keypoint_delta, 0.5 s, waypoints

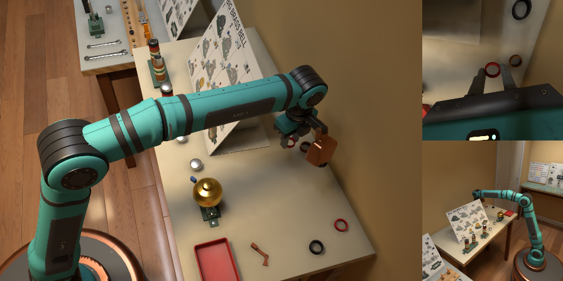R 226 889 638, 0 100 1, 84 -1 54, 33. Camera 959, 0 81 58, 100 0 0

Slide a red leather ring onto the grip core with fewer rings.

R455298523530501513466501487
